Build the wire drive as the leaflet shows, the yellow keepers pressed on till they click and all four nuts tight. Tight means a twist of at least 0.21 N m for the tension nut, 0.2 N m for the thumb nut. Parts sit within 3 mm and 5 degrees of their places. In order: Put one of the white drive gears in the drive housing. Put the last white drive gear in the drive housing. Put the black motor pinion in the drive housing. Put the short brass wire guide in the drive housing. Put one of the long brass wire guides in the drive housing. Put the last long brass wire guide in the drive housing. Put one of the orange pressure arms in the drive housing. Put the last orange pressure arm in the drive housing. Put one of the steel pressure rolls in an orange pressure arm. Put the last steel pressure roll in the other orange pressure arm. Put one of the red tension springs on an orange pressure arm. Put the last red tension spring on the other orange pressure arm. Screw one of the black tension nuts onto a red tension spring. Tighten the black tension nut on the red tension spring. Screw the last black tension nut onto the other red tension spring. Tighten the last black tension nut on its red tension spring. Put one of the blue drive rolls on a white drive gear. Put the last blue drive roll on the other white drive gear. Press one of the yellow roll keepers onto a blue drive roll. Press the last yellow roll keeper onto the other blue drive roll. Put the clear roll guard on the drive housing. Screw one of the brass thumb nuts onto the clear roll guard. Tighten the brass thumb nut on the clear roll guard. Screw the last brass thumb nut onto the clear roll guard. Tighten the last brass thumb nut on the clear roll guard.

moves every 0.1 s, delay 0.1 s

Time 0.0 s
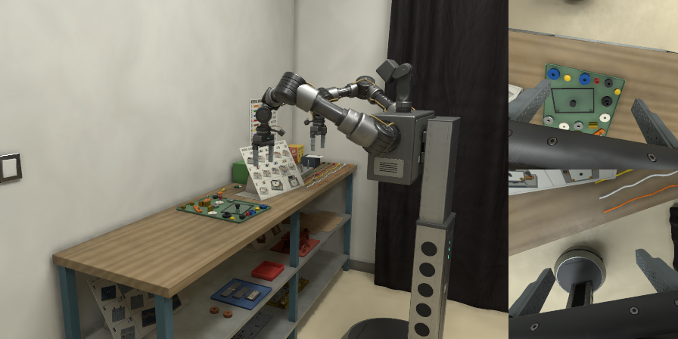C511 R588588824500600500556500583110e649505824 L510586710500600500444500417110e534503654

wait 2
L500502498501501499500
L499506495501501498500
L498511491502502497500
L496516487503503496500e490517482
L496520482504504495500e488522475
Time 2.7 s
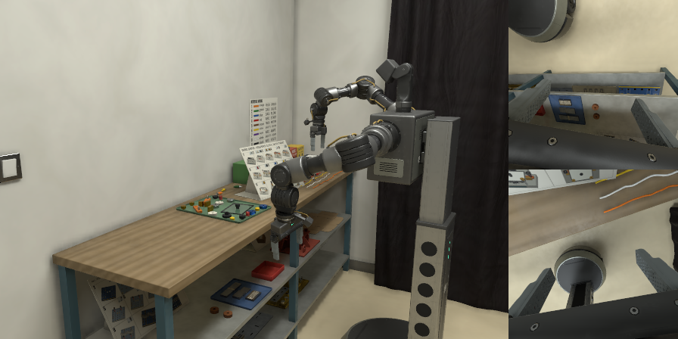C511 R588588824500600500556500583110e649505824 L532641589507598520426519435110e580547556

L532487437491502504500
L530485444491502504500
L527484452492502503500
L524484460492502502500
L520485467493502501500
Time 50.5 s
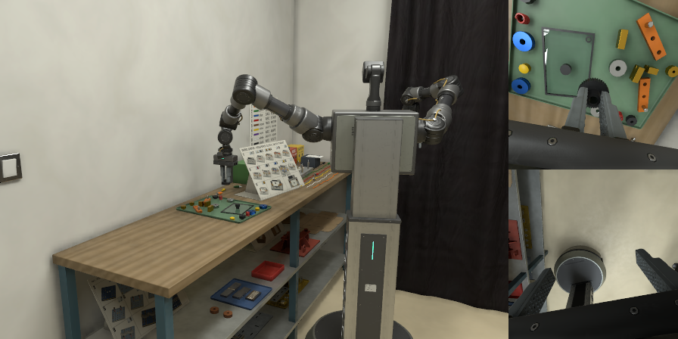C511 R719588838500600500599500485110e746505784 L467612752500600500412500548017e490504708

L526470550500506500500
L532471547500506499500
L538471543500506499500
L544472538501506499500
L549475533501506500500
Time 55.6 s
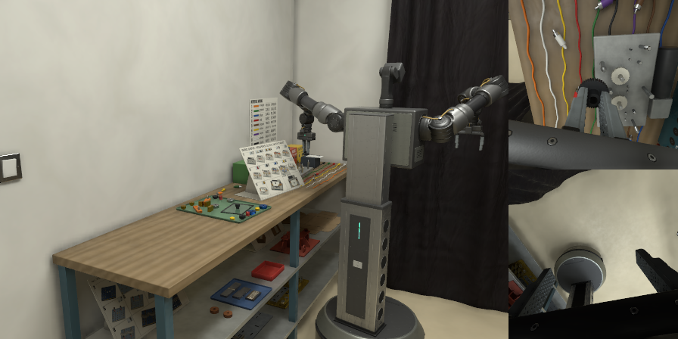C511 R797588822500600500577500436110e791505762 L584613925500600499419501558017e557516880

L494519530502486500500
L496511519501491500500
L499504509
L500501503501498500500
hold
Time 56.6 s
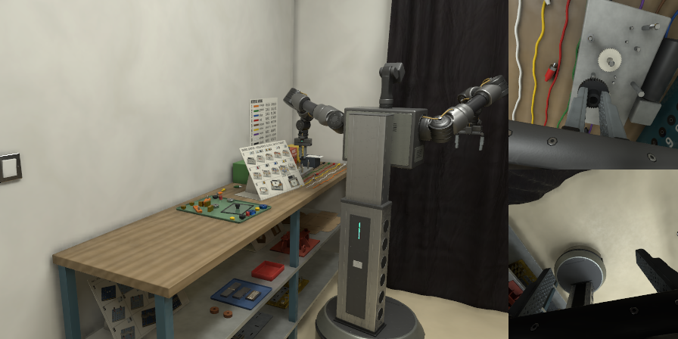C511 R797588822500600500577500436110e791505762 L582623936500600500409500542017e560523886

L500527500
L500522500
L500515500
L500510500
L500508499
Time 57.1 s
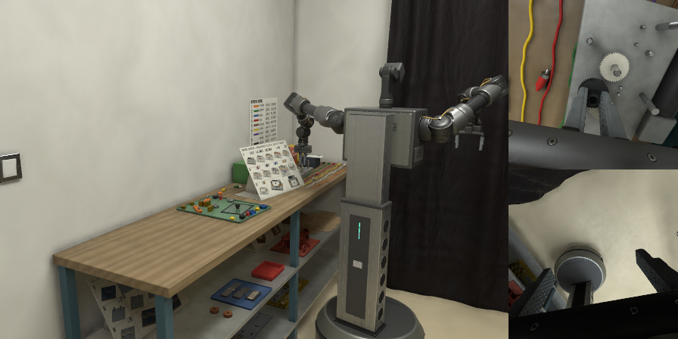C511 R797588823500600500577500436110e791505762 L582633936500600500409500542017e561528888

hold
hold
hold
hold
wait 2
L501499500
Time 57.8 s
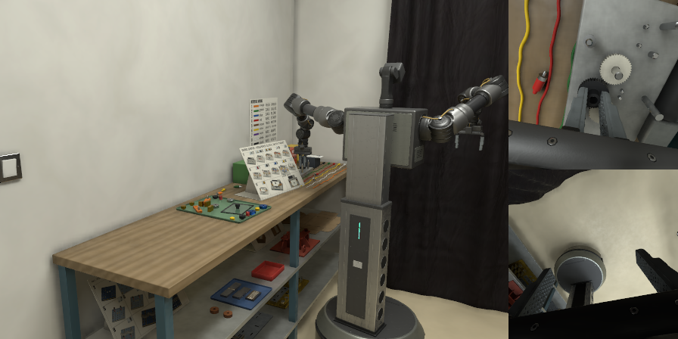C511 R797588823500600500577500436110e791505762 L582635936500600500409500542017e561529888

hold
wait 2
L501504499
L501509499
L501510499
L501508499
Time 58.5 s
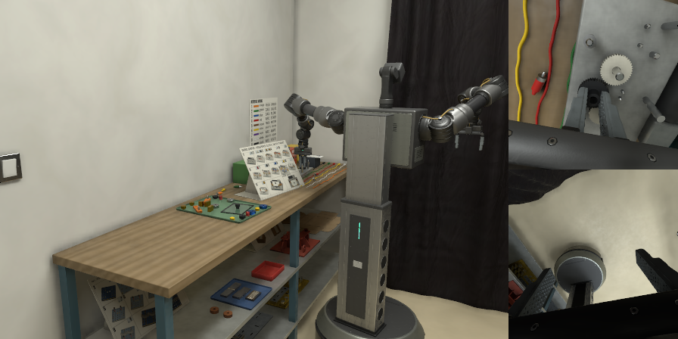C511 R796588823500600500577500436110e791505762 L582637936500600501409500542017e562530889

L501504499
hold
hold
L501500499499500500510
L501500499499500500509
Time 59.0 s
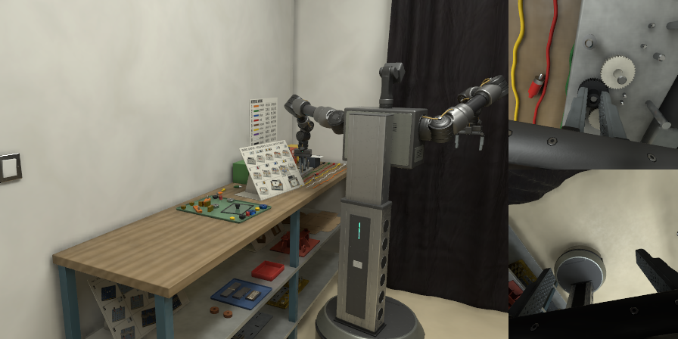C511 R796588823500600500577500436110e791505762 L582638936500600500409500542018e562531890

hold
hold
L500494500
L500485500
L500470500e496482492
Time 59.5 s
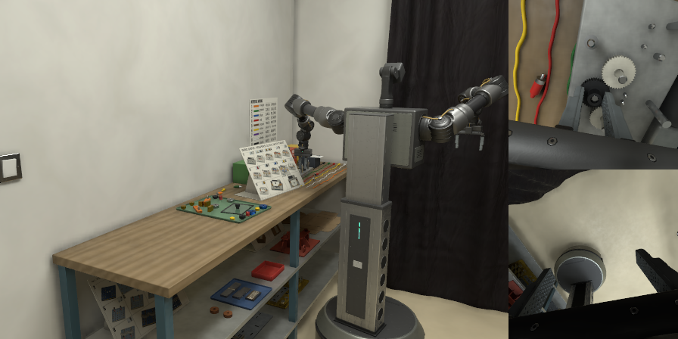C511 R797588823500600500577500436110e791505762 L582636936500600500409500542026e562530889

L500455500e496474489
L500444500500500500503e496468486
L500440499e499465485
L500440499
L500440500
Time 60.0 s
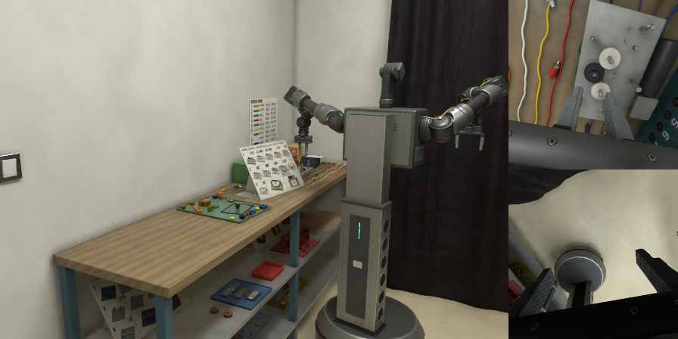C511 R797588822500600500577500436110e791505762 L582610936500600500409500542029e561515883

L500439500500499500500
L500440500
L500446499
L500454500499499500500
L500466500
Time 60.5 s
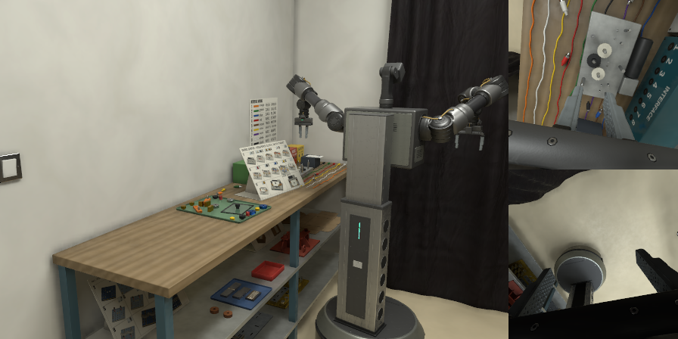C511 R797588822500600500577500436110e791505762 L582583936501600500409500541029e565499876

L500478501
L500488500
hold
hold
hold
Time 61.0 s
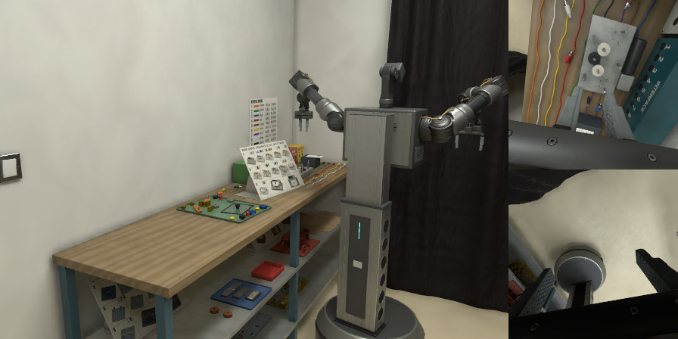C511 R797588823500600500577500436110e791505762 L582576936501600500408501540029e567496875

hold
L500500500
B499500501
B494500508
B484500522
R498499499 L497499498 B472499540
R495497498 B461498556
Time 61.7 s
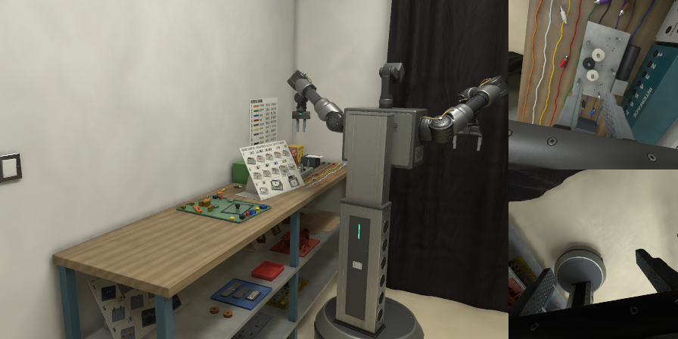C511 R791589826499600500580500440110e787505765 L570576928500600499406500535029e558496866

R494496498 L492499496 B453497567
B448496572
R499498499 L498499497 B447496572
B448497569
R503502500 B452497563
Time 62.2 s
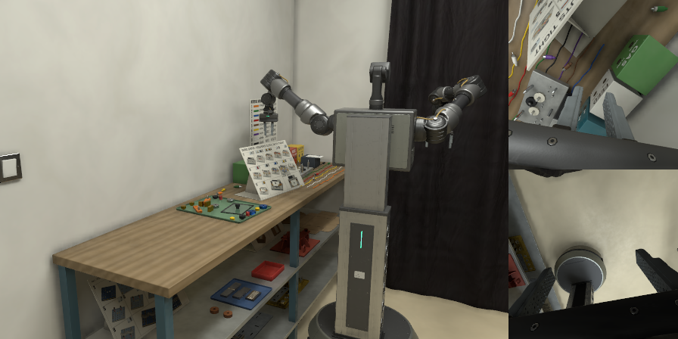C511 R753588836500600500592500462110e766505777 L514577879501600500401501511029e519496816

R502501499 L503499500 B460498554
R501501500 B470498541
L502501503 B483499523
R504503503
L506500506
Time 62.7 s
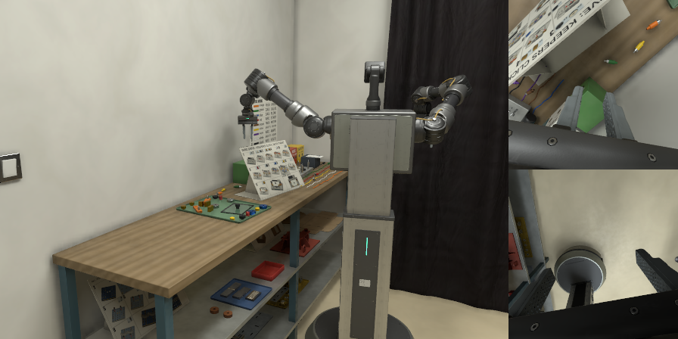C511 R734588836500600500597500474110e755505780 L492576848501600501400501498029e505496788

hold
L501499501
hold
hold
hold
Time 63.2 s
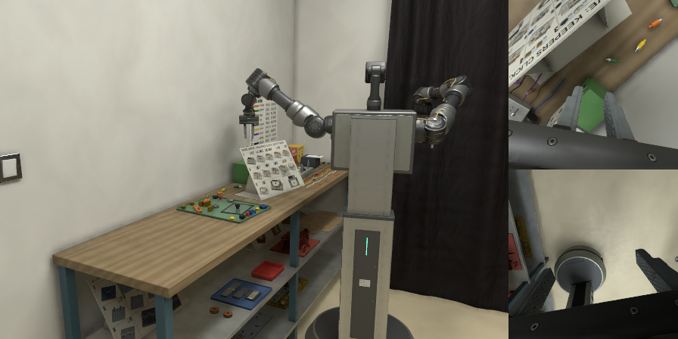C511 R735588837500600500597500474110e756505780 L493576850501600500400501498029e505496789

hold
hold
R501500499
hold
R499499499 L497500495500499500500
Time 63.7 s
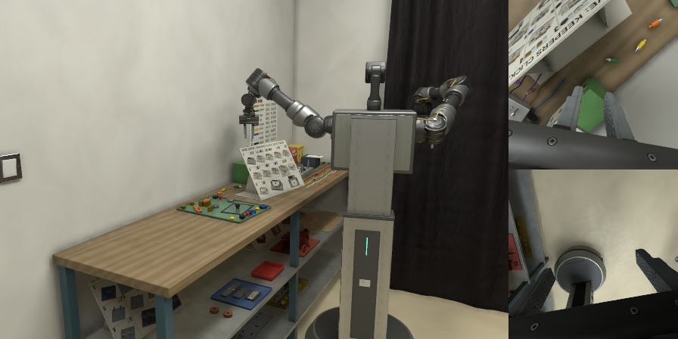C511 R736588837500600500597500474110e756505780 L493576850501600500400501498029e505496789

L492500487500496500500e497496488
L484500474500491500500e492495476
L474499458500486500500e487496462
L468499446500483500500e486496454
L464499440500481500500e487497450
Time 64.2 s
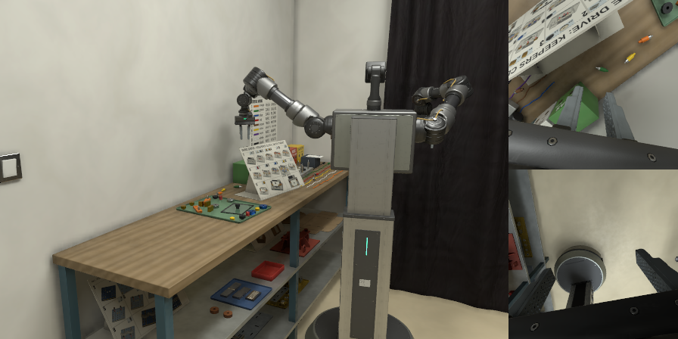C511 R736588837500600500597500474110e756505780 L484576836501600500402501482029e501494775

L464499441500481500500e489500452
L465500442499481500500e491503454
L465502443499481500500e493504458
L465509443499481501500
R500500500 L467520445499483501500
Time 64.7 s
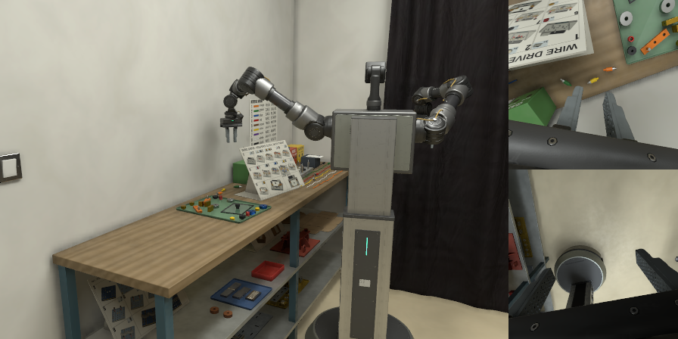C511 R736588837500600500597500474110e756505780 L466578807501600501413501451029e496496753

L470533451499485500500
L473543456499486500500
L475549461499487500500
L476551461499487501500
L477550462500487501500
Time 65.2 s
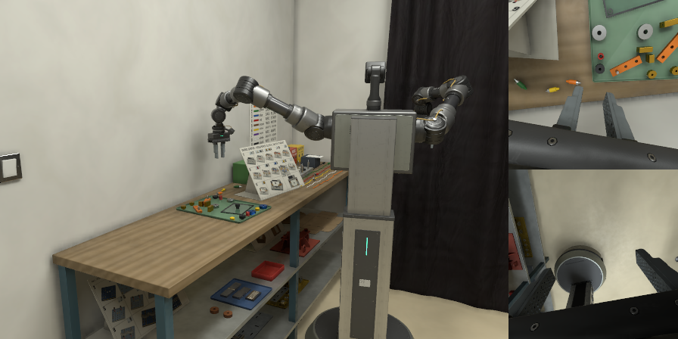C511 R735588837500600500597500474110e756505780 L453598785501600500427501432029e490508739

L477550460500487501500
L476550460500487501500
L476550461500487501500
L476550462500488500500
L477547463500488500500
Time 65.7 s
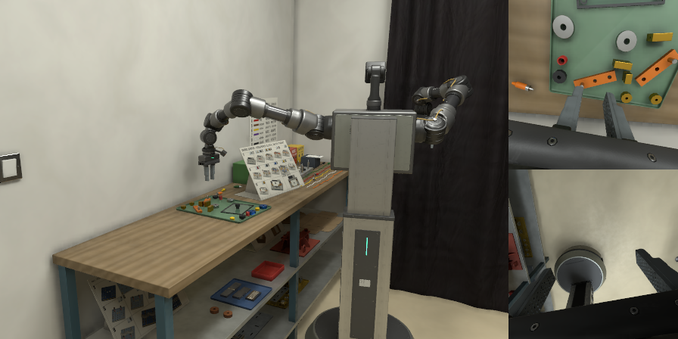C511 R735588837500600500597500474110e756505780 L441624766501600501444501417029e485524732

L480542467499489501500
L484532474499492501500
L490522482500495501500
L494512490500497501500
L498505495
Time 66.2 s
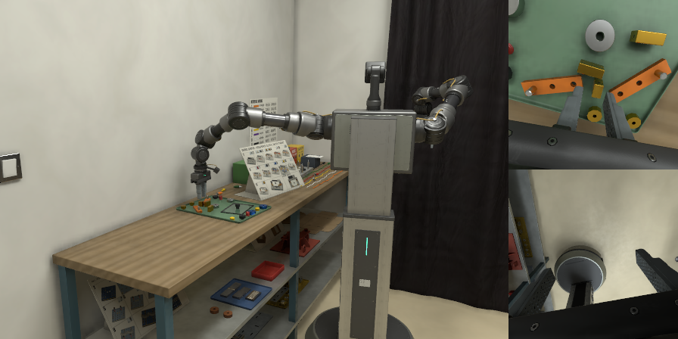C511 R735588837500600500597500474110e756505780 L434639755501600500455501411029e483535731

L499501498
hold
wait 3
L499507500500499500500
L498515500500498500500
L499518501
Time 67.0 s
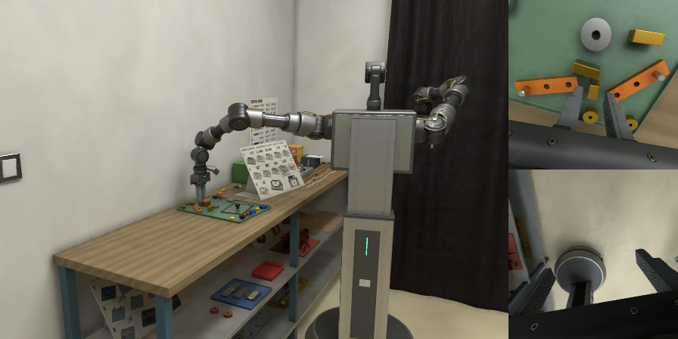C511 R736588837500600500597500474110e756505780 L434641754500600500456500410029e482538732

L500513501
L500507500
hold
hold
hold
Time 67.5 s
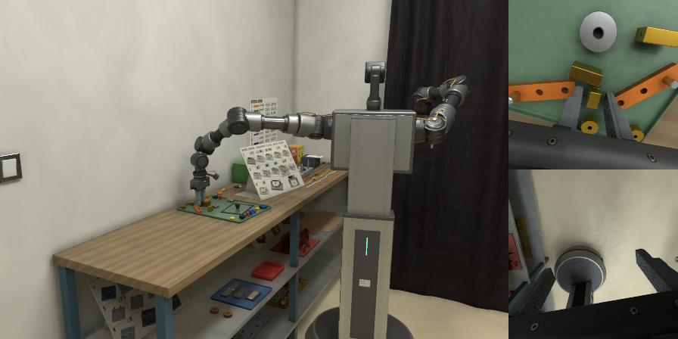C511 R735588837500600500597500474110e756505780 L434645754500600500457500410029e482540733

hold
hold
hold
L500500499
hold
hold
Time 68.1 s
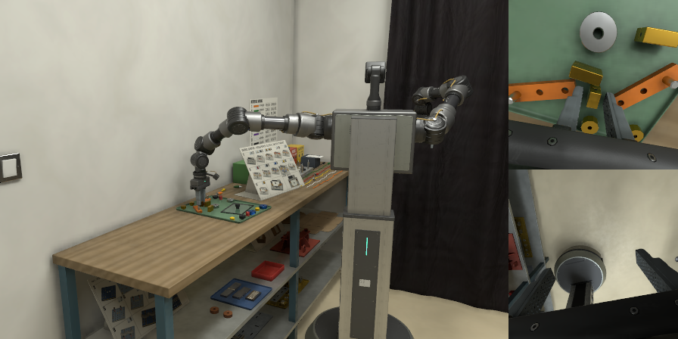C511 R735588837500600500597500474110e756505780 L433645754500600500457500410029e482540733

hold
L500500500500500500471
hold
hold
hold
hold
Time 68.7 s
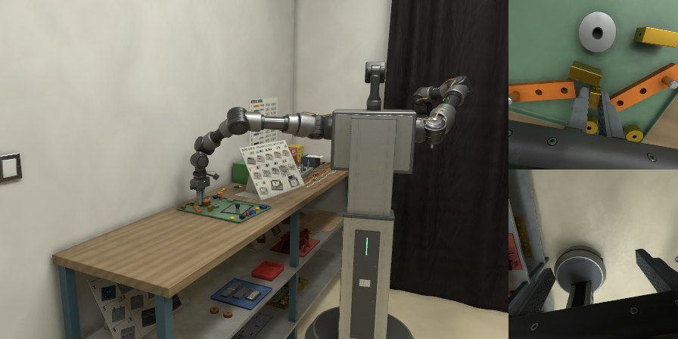C511 R735588837500600500597500474110e756505780 L433646754500600500457500410014e482540733

hold
L500494500
L500483500
L503467504500502500500
L508453512500505500500
L515448523500508500500
L520448532500511499500
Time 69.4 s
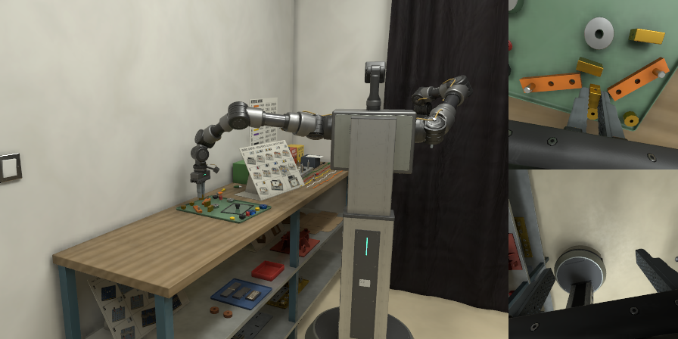C511 R735588837500600500597500474110e756505780 L435632757500600500453500412014e484528731

L523451537500513499500
L524453538500514499500
L524454538500514499500
L525453538501514499500e511467514
L525453538501514499500e511469516
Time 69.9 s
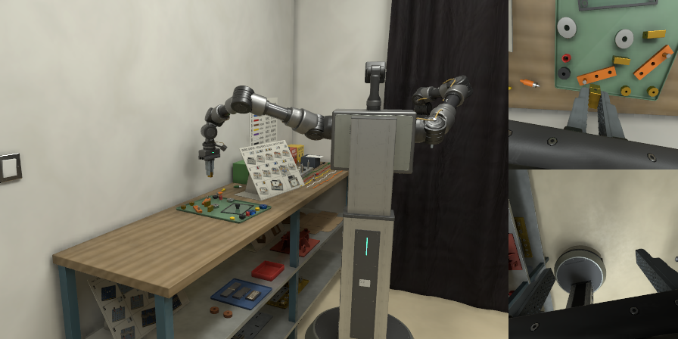C511 R735588837500600500597500474110e756505780 L446608775500600499435500424014e489512736

L525452538500514500500
L525453539500514500500
L524453539500514499500
L525455539500514499500
L527459541500515499500
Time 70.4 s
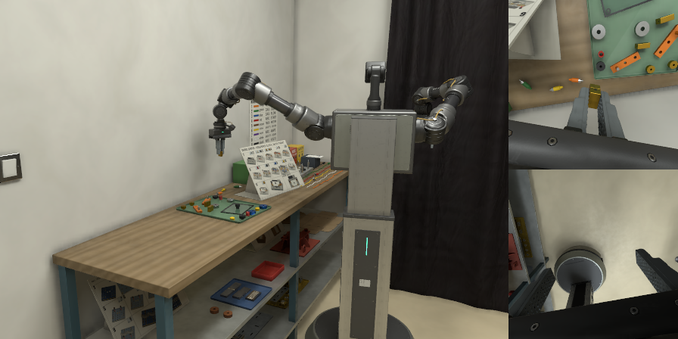C511 R735588837500600500597500474110e756505780 L458584794500600499418500442014e495497746

L530469546501517500500
L533481551501519500500
L534493554500520499500e509491539
L535499555500520499500e510494542
L534501555501519499500e511496542
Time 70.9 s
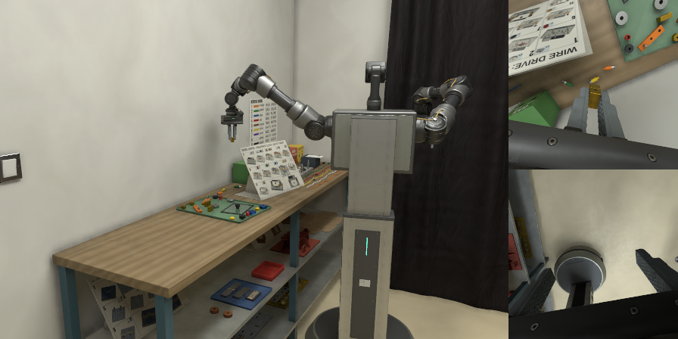C511 R735588837500600500597500474110e756505780 L474573818500600499405500470014e501491764

L535501555501519500500
L532500550501518500500
L527500542501516500500
L520499532501512499500
L513500521501508499500
